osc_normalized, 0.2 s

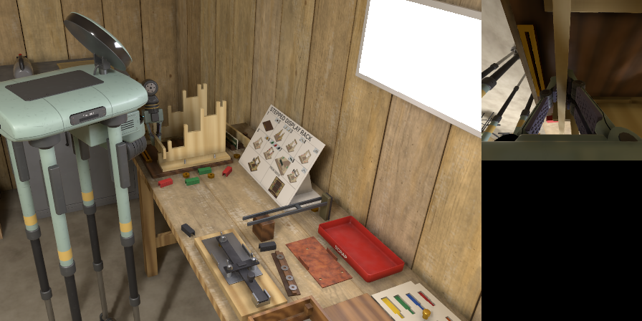R 473 169 78, -8 -22 -97, 94 -34 0, 11. Base. Camera -642 -1435 1051, 63 61 -48, 70 -71 4

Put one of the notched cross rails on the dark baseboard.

[-0.001, -0.002, -0.011, 0.000, 0.000, 0.000, 1.00, 0.000, 0.000, 0.000]
